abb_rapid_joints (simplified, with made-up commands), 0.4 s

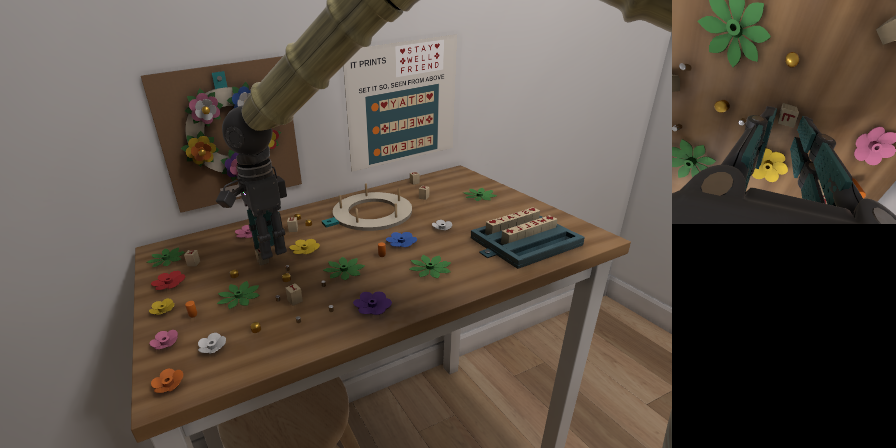R joints 122 -14 25 72 -18 -52 131, 838 145 817, -1 0 -100, 100 -8 -1, 31. Torso joints 529. Base. Camera 123 391 1235, 77 -44 -46, -53 -84 -9
MoveAbsJ [122.4,-13.7,25.3,72.0,-18.1,-52.2,130.9], v10, fine, tool0;
g_MoveTo 31.1;
Set_torso [529.3];
Set_base [0.0,0.0,0.0];

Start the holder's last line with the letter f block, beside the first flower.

MoveAbsJ [122.2,-13.7,25.2,71.9,-18.1,-52.0,130.8], v10, fine, tool0;
g_MoveTo 11.1;
Set_base [0.0,0.1,0.0];
